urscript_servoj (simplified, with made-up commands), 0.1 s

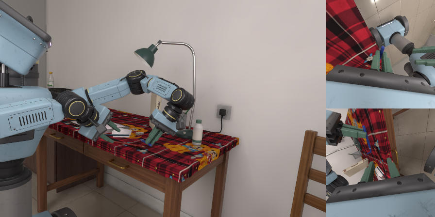R joints 89 -3 -79 88 -81 49 -99, 340 262 96, -14 79 -59, 3 -59 -80, 36. L joints -48 128 36 76 144 -100 -20, 407 385 67, -40 -36 -84, -38 -77 51, 7. Torso joints 16. Camera 981 -156 319, -68 72 -15, 71 70 7
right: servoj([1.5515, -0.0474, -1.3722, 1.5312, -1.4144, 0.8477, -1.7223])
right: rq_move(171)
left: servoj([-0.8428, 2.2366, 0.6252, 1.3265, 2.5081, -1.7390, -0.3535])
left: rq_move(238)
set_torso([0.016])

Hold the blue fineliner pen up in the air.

right: servoj([1.5178, -0.0837, -1.3800, 1.5041, -1.4446, 0.7889, -1.7264])
left: servoj([-0.8345, 2.1844, 0.6212, 1.3449, 2.5956, -1.7305, -0.2614])
left: rq_move(255)
